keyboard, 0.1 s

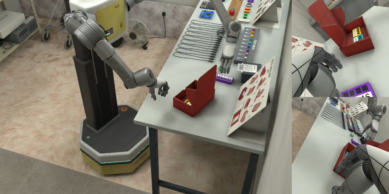R 6 1262 1416, 0 100 0, 67 0 75, 32, tips 15 27 134, 24 74 136, 6 75 135, -11 75 131. L 412 1306 1703, 0 100 0, 30 0 95, 78, tips 11 -4 134, 25 -98 135, 7 -99 135, -11 -99 132. Base. Camera 2240, -3 67 74, 100 4 0

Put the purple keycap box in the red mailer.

L> d7 f1 s1 e3 x1
